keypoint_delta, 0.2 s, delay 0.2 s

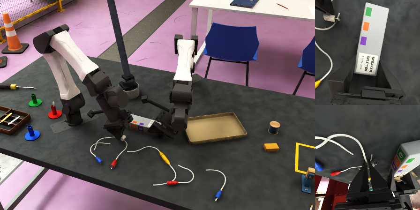R -157 809 900, 41 90 -13, 38 -4 92, 7. L -24 806 962, -43 88 19, 39 -1 92, 55. Camera 1680, 0 59 81, 100 0 0

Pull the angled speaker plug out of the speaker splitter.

R500500500503500507497500494 L498500493497500512495500471
